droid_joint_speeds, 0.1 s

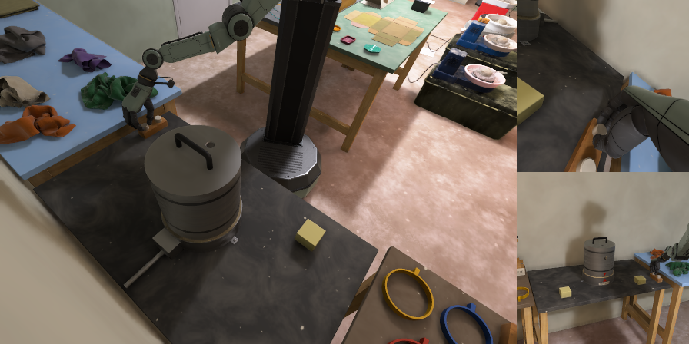R joints 63 43 35 26 -49 -45, 484 -603 52, 0 0 -100, 86 -50 0, 20, tips 20 37 148, 27 78 150, 5 75 150, -16 72 146. Torso joints 668. Base. Camera 1261 -72 816, -63 -3 -78, -14 99 8

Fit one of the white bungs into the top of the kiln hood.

[0.00, -0.08, 0.30, -0.08, -0.19, 0.12, 0.96, 0.000, 0.000, 0.000, -0.004, -0.013, -0.007, -0.001, -0.010, -0.007, 0.000, 0.000, 0.000, 0.000, 0.000, 0.000, 0.00]
